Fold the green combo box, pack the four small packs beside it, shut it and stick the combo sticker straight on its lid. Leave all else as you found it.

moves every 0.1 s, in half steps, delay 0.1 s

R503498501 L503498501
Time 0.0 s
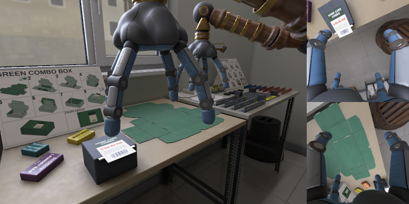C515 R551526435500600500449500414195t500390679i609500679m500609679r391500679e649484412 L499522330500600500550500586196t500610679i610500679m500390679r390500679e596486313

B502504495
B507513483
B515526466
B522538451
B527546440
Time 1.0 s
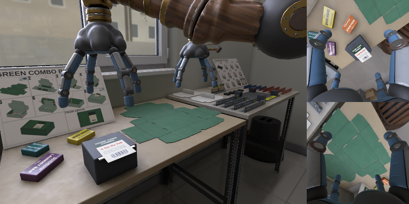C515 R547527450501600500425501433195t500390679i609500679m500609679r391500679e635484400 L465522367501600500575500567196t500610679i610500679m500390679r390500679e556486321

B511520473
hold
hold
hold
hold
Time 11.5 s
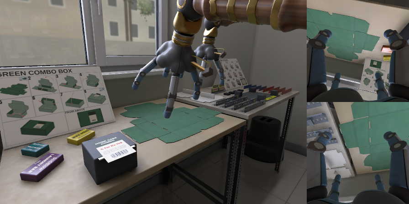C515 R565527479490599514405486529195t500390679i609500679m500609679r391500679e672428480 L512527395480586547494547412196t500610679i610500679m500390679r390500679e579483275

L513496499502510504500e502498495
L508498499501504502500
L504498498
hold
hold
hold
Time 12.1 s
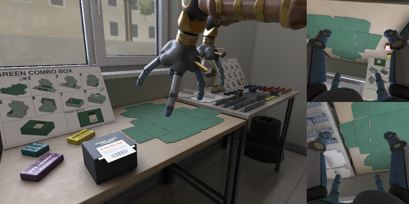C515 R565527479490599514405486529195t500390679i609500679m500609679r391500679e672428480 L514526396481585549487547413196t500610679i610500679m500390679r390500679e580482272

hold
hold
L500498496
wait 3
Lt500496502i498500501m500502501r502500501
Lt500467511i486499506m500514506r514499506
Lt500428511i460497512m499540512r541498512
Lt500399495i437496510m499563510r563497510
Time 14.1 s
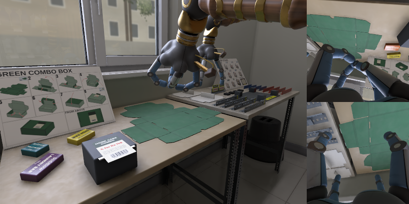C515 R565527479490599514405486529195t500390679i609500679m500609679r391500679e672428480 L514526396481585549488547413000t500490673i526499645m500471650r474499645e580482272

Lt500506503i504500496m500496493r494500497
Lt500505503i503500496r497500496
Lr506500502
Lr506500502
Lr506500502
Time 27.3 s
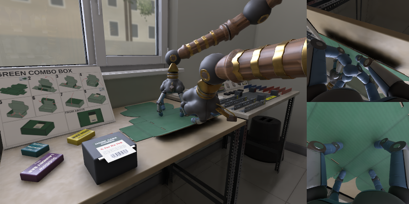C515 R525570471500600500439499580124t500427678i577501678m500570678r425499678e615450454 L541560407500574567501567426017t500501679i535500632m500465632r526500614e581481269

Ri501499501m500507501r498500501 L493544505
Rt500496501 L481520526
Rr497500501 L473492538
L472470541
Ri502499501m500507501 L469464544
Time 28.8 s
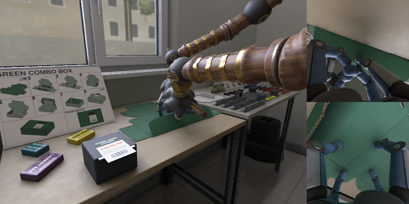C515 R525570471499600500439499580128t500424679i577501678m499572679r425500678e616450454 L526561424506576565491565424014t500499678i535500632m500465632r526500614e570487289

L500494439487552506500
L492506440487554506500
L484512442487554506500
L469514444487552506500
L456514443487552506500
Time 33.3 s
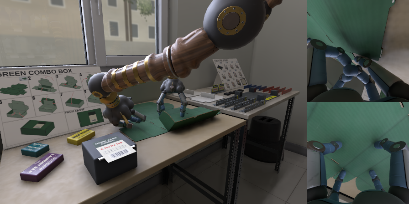C515 R525570471499600501439499580130t500424679i577501678m499573679r424500678e616450454 L469572434518574565481568429012t500497677i535500632m500465632r526500614e540481339

hold
L509502505
L516502511
L521502513
L520502511
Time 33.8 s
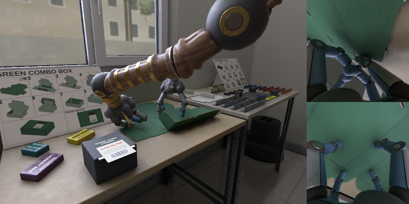C515 R525570471499600501439499580130t500424679i577501678m499573679r424500678e616450454 L471572435517574565481567428012t500497677i535500632m500465632r526500614e541482339

hold
L517504508
hold
L517502508
L517500508
L517500508
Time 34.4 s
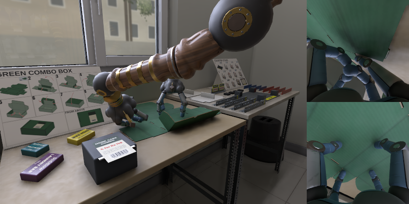C515 R525570471499600501439499579130t500424678i576501678m499573679r424499678e616450454 L471572436516574565481567428014t500499678i535500632m500465632r526500614e542482338

L518498507
L518494507
L522480510
L525464513
L532452519
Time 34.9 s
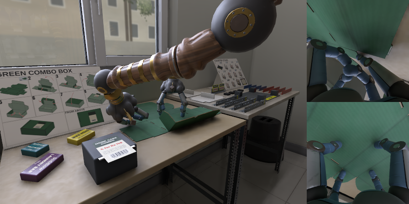C515 R525570471499600501439499579131t500423679i576501678m499573679r424499678e617450454 L472569436516574565481567428021t500506681i535500632m500465632r526500614e544483337

L542448527
L553454536
L554466540
L536484528
hold
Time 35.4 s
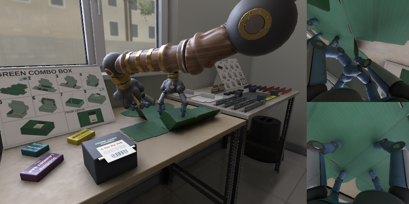C515 R526570471499600501439499579131t500423679i575501678m498574679r423500678e616450454 L480556442517575565481567428012t500497677i535500632m500465632r526500614e549485332

L503498501
hold
hold
hold
hold
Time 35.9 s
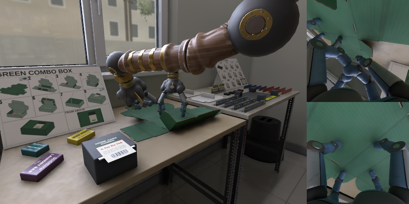C515 R525570471499600501439499579131t500422679i575500678m499573679r423500678e616450454 L482555443517574565481567428015t500500679i535500632m500465632r526500614e549485332

L502498499
hold
L500500500
hold
L500500500
L489504490
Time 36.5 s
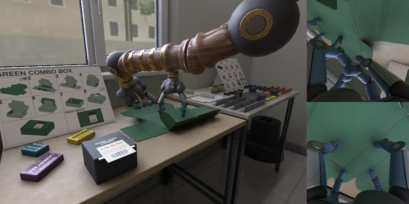C515 R525570471499600501439499579131t500422679i575500678m498573679r423500678e616450454 L482555443517574565481567428015t500500679i535500632m500465632r526500614e549485332

L466510471500498500500
L454528463
L460554467
L479558483
L506542504
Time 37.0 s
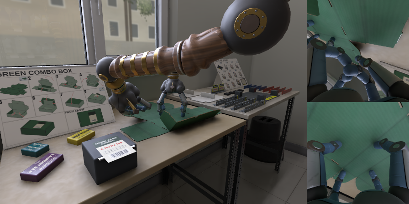C515 R525570471499600501439499579131t500422679i575500678m498573679r423500678e616450454 L474562436517574565481567429015t500500679i535500632m500465632r526500614e546484334

L528514519
L537484525
L541464530
L546460535
L549472538
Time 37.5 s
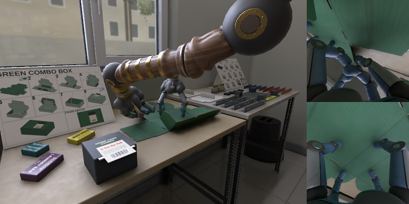C515 R525570471499600501439499579132t500422679i575500678m498573679r423500678e616450454 L480563441517574565481567428016t500501679i535500632m500465632r526500614e548485333

L553488542
L553506542
L549524538
L541538530
L529542522
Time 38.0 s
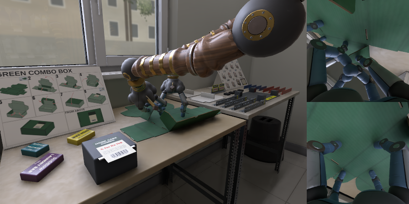C515 R525570471499600501439499579131t500422679i575500678m498573679r423500678e616450454 L494562451517574565481567428016t500501679i535500632m500465632r526500614e552485332

L518534512
L509516505
L490486491
L464450472
L445440454500498500500
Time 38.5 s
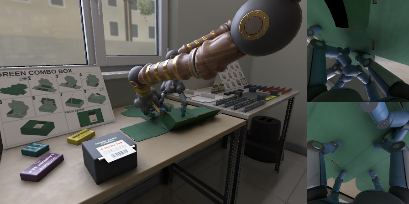C515 R525570471499600501439499579132t500422679i575500678m498573679r423500678e616450454 L497567454517574565481567428015t500500679i535500632m500465632r526500614e552485333

L440454441
L446476425499492498500
L463494409499484498500
L486506397500478500500
L502508393501476502500
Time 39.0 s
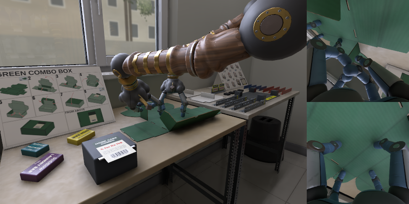C515 R525570471499600501439499579132t500422679i575500678m498573679r423500678e617450454 L484557436513574566487567427015t500500679i535500632m500465632r526500614e553487323

L513512394501474502500
L526520399502474504500e535496369
L537526404501472506500
L542528406501472506500
L545530413501474506500
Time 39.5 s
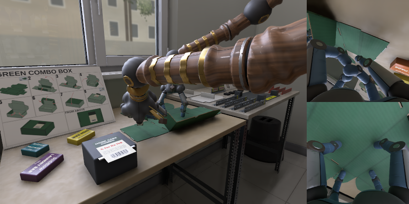C515 R525570471499600501439499579132t500422679i575500678m498573679r423500678e616450454 L487561408494575566503566425015t500500679i535500632m500465632r526500614e563487289

L539532429500480504500
L529536451502486504500
L515538474501492502500
L506532489
L501516497
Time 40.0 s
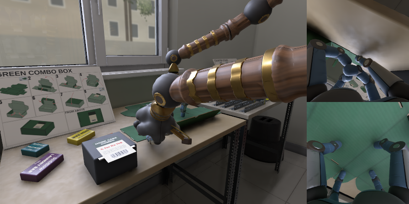C515 R525570471499600501439499579132t500422679i575500678m498573679r423500678e616450454 L495571391480574564513567427015t500500679i535500632m500465632r526500614e572483271

L502506499
hold
hold
L498502505
L494502511
L491502515
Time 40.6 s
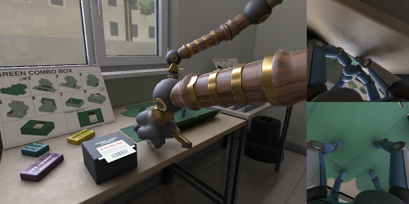C515 R525570471499600501439499579132t500422679i575500678m498573679r423500678e616450454 L495572391479574564513567427012t500497677i535500632m500465632r526500614e572483271

L491502515
hold
L498500505
L496500506
L494498507
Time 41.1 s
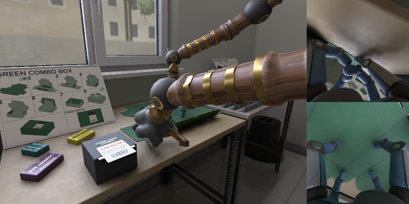C515 R525570471499600501439499579132t500422679i575500678m498573679r423500678e616450454 L494572393480574564513567427012t500497677i535500632m500465632r526500614e571484274

L493498509
L493496509
L495494509
L496490511
L498484510
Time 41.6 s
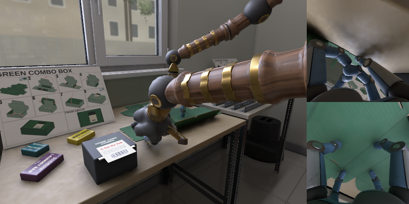C515 R525570471499600501440499580132t500422679i575501678m498574679r423500678e616450454 L493571394480574564513567427016t500501679i535500632m500465632r526500614e570484275

L500478509
L501476506
L501480506
L504494500
L506506493
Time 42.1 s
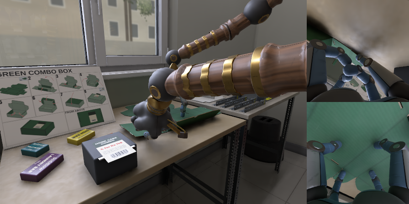C515 R525570471499600501440499580132t500423679i575501678m498574679r423500678e616450454 L493567395480574564513567427019t500503680i535500632m500465632r526500614e571484274

L505522491
L502532495
L498524501
L496510506
L495502509
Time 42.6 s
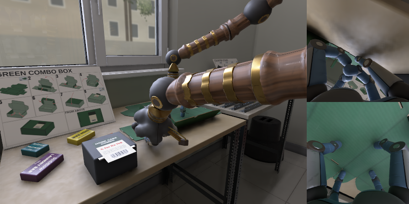C515 R525570471499600501440499580132t500423679i575501678m498574679r423500678e616450454 L493572394480574564513567427013t500498678i535500632m500465632r526500614e570484274

L495500509
L495496509
L496492506
L498484505
L501474506
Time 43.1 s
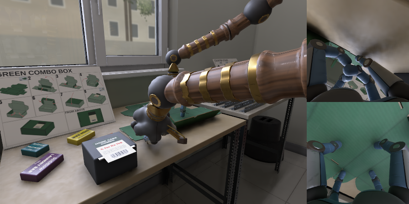C515 R525570471499600501440499580132t500423679i575502678m498574679r423500678e616450454 L492571395480574564513567427017t500501679i535500632m500465632r526500614e570484275

L503466507
L507460510
L513454514
L519448518
L525448522
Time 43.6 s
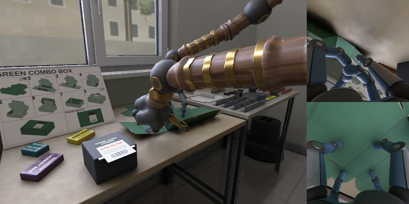C515 R525570471499600501440499580132t500423679i575502678m498574679r423500678e616450454 L494561397480574564513567427017t500501679i535500632m500465632r526500614e572483274

L528454520
L533458525
L536462528
L541468528
L543474529
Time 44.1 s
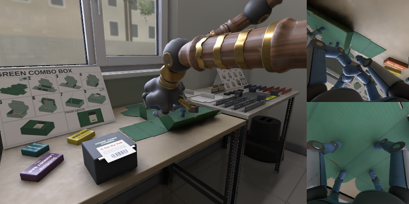C515 R525570471499600501440499580132t500423679i575501678m498574679r423500678e616450454 L503549404480574564513567427016t500501679i535500632m500465632r526500614e574483273

L545480533
L543484534
L528492520
hold
L500500500500500500500
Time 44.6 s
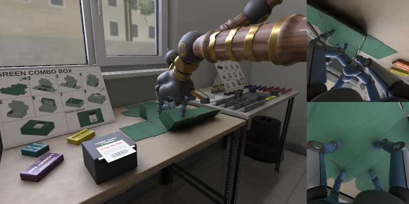C515 R525570471499600501440499580132t500423679i575501678m498574679r423500678e616450454 L512545410479574564513567427016t500501679i535500632m500465632r526500614e576483274

hold
L499502494
L495508467500502500500
L485516441500504500500
L466528436
L446544445
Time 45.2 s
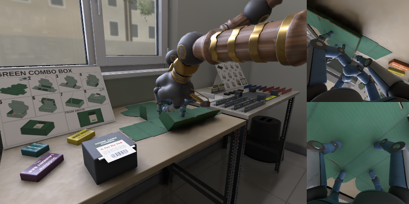C515 R525570471499600501440499580132t500423679i575501678m498574679r423500678e616450454 L511547404480574564512567426016t500501679i535500632m500465632r526500614e577482269

L438560457
L444572467
L457572477
L470566487
L484556494
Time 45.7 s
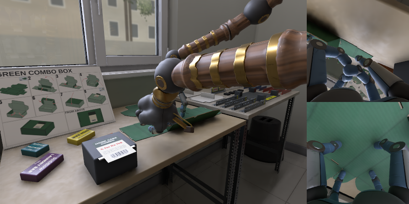C515 R525570471499600501440499580132t500423679i575502678m498574679r423500678e616450454 L496563393481574565512567427016t500501679i535500632m500465632r526500614e572482269

L495544498
L500524500
hold
hold
hold
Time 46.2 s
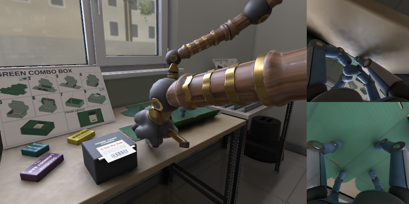C515 R525570471499600501440499580132t500423679i575502678m498574679r423500678e616450454 L494572392481574565512567427012t500497677i535500632m500465632r526500614e570483272

L496502506
L491502510
L490502513
L490502513
L493502509
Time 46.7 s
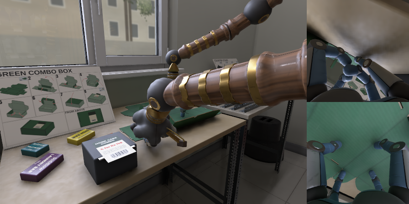C515 R525570471499600501440499580132t500423679i575502678m498574679r423500678e616450454 L492572394481574564512567427012t500496677i535500632m500465632r526500614e569484274

hold
L496500506
L495498509
L496498511
L496496511
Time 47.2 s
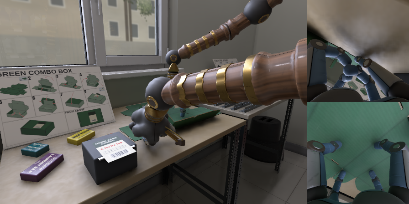C515 R525570471499600501440499580132t500423679i575502678m497575679r423500678e616450454 L491572395481574564512567426013t500498677i535500632m500465632r526500614e568484275

L496494511
L496490511
L498484512
L498478512
L500474509
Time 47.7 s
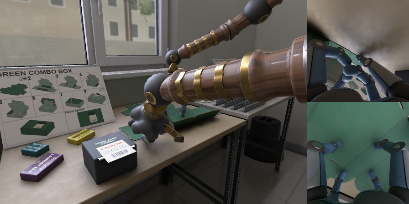C515 R525570471499600501441499580133t500423679i575503678m497575679r423500678e616450454 L491570396481575564512566426019t500504681i535500632m500465632r526500614e568484276

L503480507
L506492499
L508506494
L505522491
L503532492
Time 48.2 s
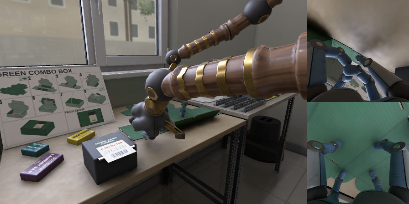C515 R525570471499600501441499580133t500423679i575503678m497575679r423500678e616450454 L492568395481574564512567426016t500501679i535500632m500465632r526500614e569484275

L498522501
L496508506
L495502509
L497502508
L495498509
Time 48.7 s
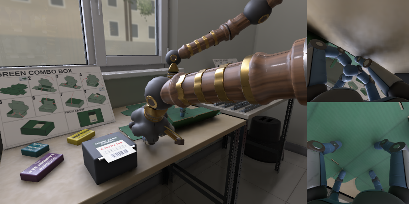C515 R525570471499600501441499580133t500423679i575503678m497575679r423500678e616450454 L491572396481574564512567426013t500498678i535500632m500465632r526500614e568484276

L495492509
L497484508
L500474509
L504464509
L507458510
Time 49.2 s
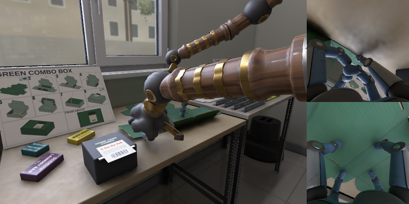C515 R525570471499600501441499580133t500423679i575503678m497575679r423500678e616450454 L491568396481575564512566426019t500503680i535500632m500465632r526500614e568484276

L513452514
L519448518
L525448522
L528454520
L532458523
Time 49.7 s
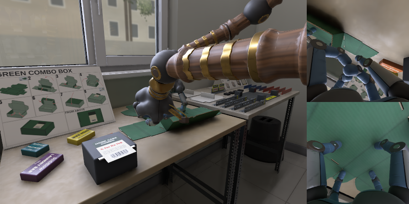C515 R525570471499600501441499580133t500422679i575503678m497575679r423499678e616450454 L495555400480574564512567426016t500501679i535500632m500465632r526500614e571484274

L537462525
L543468529
L546474530
L544478531
L543484529
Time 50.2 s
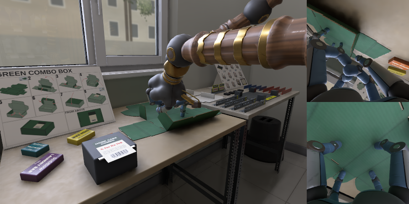C515 R525570471499600501440499580133t500422679i575503678m497575679r423499678e616450454 L506546408480574564512567426016t500501679i535500632m500465632r526500614e573483274

L528492519
L509498507
hold
hold
L495508467500502500500
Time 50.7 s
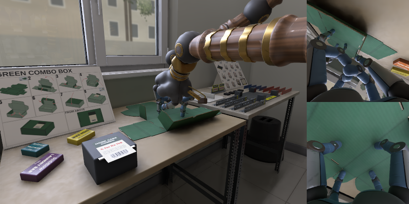C515 R525570471499600501440499580133t500422679i575503678m497575679r423499678e616450454 L511545411480574564512567426016t500501679i535500632m500465632r526500614e574484274

L484516437500504500500
L462530432e491488460
L443544444
L439560459
L443570470
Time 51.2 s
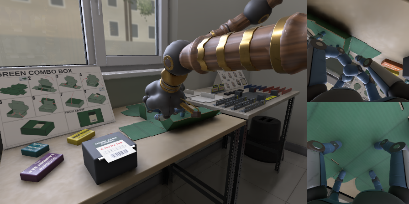C515 R525570471499600501440499580133t500423679i575503678m497575679r423500678e616450454 L501553397482574565511567426016t500500679i535500632m500465632r526500614e573481267

L456572480
L470568487
L484556494
L495544498
L499524498
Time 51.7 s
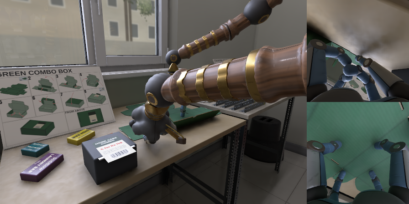C515 R525570471499600501440499580133t500422679i575503678m497575679r423499678e616450454 L492571393482574565511567427016t500500679i535500632m500465632r526500614e567483271

L502508499
hold
hold
L496502506
L492502512
L491502515
